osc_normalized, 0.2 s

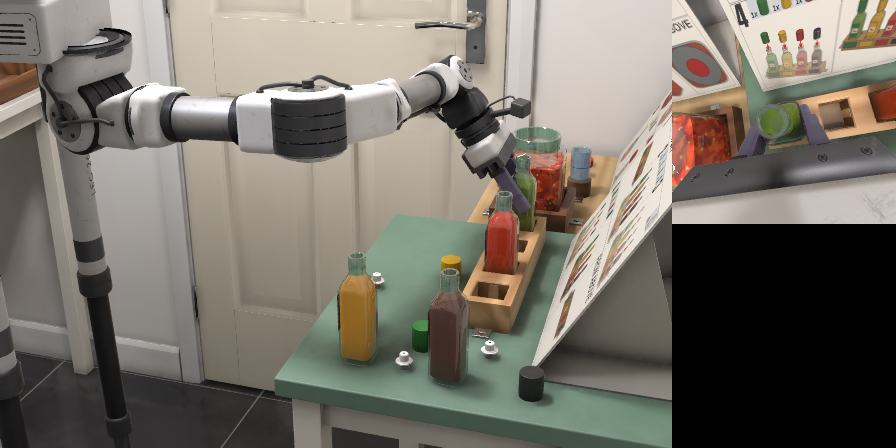R 851 220 91, 57 -7 -82, -12 -99 0, 44. Base. Camera 892 -1272 712, -21 89 -41, 98 22 -3

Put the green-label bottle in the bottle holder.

[0.000, 0.000, 0.000, 0.000, 0.000, 0.000, -0.05, 0.000, 0.000, 0.000]
